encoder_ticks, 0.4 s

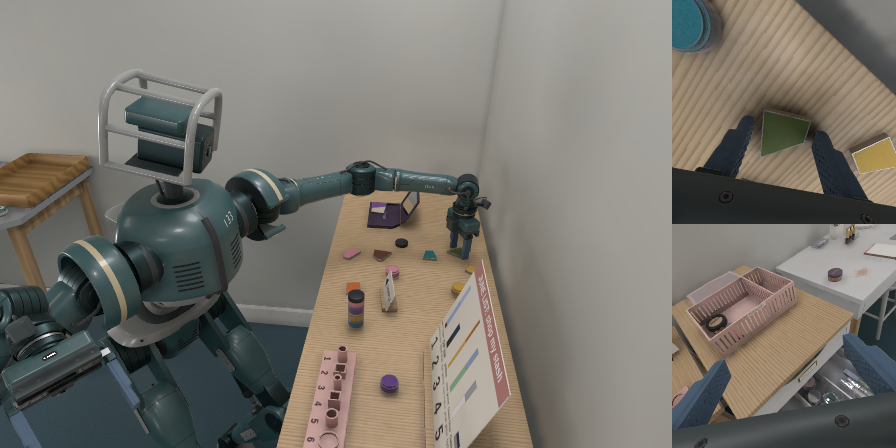R joints 3 64 49 141 -112 94 32, 376 -398 273, 88 -7 -46, -8 -100 0, 110. L joints 77 76 -77 49 -93 88 29, 402 680 18, 0 0 -100, 83 -56 0, 58. Torso joints 255. Base. Camera 908 -534 831, -55 67 -50, 78 63 -1
2080,2777,2602,3654,773,3115,2411,110,2930,2911,1173,2606,989,3054,2376,58,255,0,0,2048

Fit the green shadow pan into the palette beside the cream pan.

2080,2777,2602,3654,773,3115,2411,110,2927,2912,1173,2608,991,3052,2376,39,255,0,0,2048
